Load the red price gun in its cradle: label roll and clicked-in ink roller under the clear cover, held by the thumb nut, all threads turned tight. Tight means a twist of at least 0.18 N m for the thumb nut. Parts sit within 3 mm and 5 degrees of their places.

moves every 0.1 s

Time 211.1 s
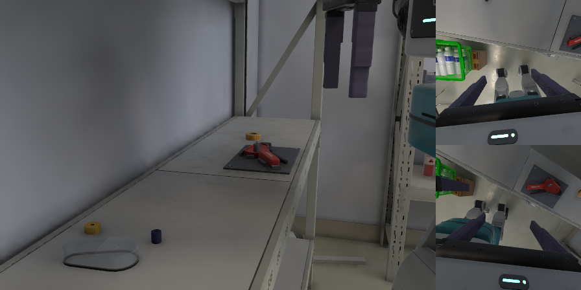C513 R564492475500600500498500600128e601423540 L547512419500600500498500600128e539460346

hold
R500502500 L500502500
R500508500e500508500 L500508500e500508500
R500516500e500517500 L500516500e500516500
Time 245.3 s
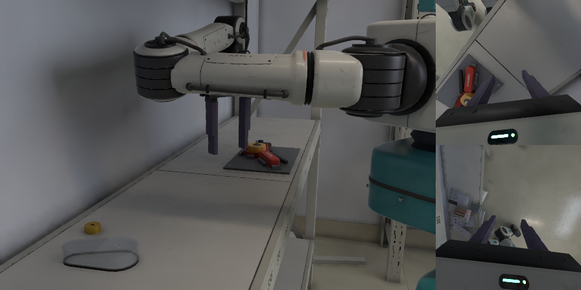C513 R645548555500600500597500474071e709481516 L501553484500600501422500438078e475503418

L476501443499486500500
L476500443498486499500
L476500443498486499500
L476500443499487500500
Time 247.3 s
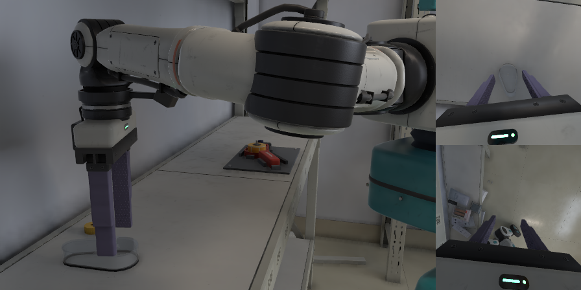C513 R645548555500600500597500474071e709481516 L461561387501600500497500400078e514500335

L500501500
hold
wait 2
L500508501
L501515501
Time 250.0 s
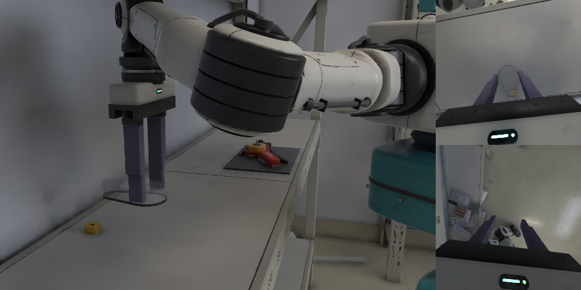C513 R645548555500600500597500474071e709481516 L470550410500600500467499406057e503501342

L525501556500518499500
L525501556501518500500
L525500556501518500500
L524500556501518499500
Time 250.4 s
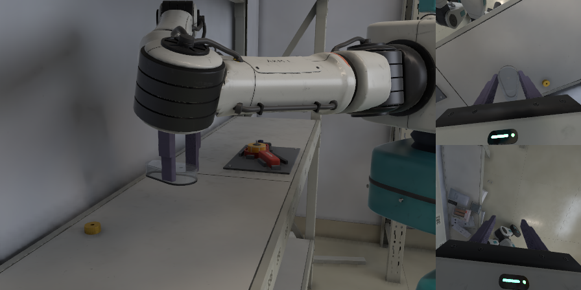C513 R645548555500600500597500474071e709481516 L481551434499600500443499418057e487503360

L524500556501518499500
L524500556500518500500e474507561
L524500556501518500500e480503562
L525500556501519500500e487502562
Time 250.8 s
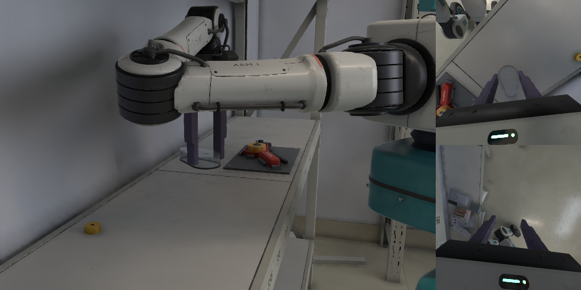C513 R645548555500600500597500474071e709481516 L492551459500600499422500437057e475507387

Re500501500 L525500556501518500500e493496561
Re500499500 L524500556501518500500e499487558
L524500556501518500500e504487557
L524500556501518500500e509486556
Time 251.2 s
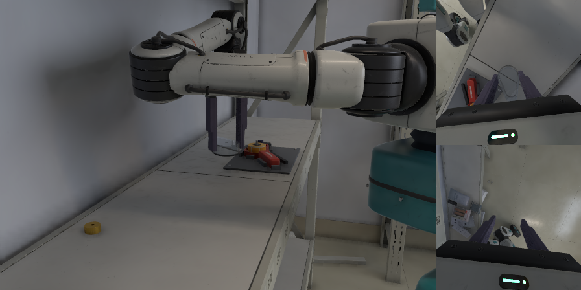C513 R645548555500600500597500474071e709481516 L503551484500600499408500461057e474503414

L524500556501518500500e514485554
L524500556502518500500
L524500556502518500500
L523500556501518500500
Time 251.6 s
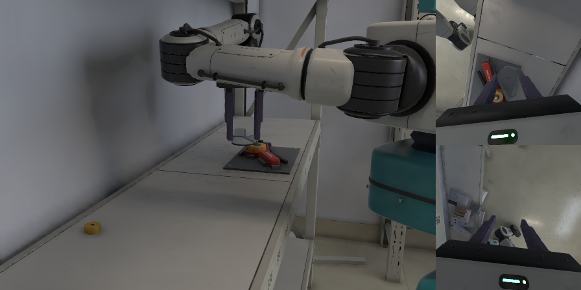C513 R645548555500600500597500474071e709481516 L514550508500600499401500487057e482499439

L522501552501518500500
L519502546502518500500
L514506536502518500500
L511509527501518500500
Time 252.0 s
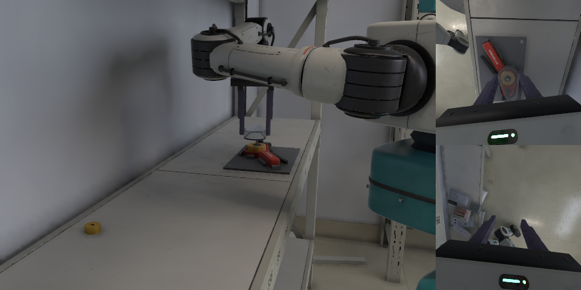C513 R645548555500600500597500474071e709481516 L522552526500600499401500515057e495498456

L506511517501515500500
L502510509501510500500
L500507503501505499500
L500504501
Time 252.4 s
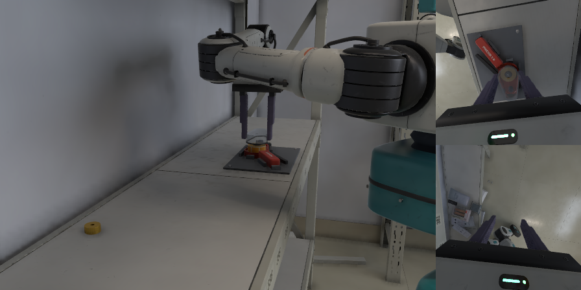C513 R645548555500600500597500474071e709481516 L523556530500600500404500528057e498500460

hold
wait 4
L499501500
hold
L500503500
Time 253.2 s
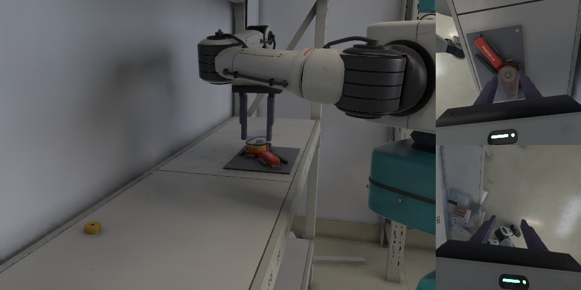C513 R645548555500600500597500474071e709481516 L523556530500600500404500528057e498500460

L500504500
L500505500
L500505500
L500505500
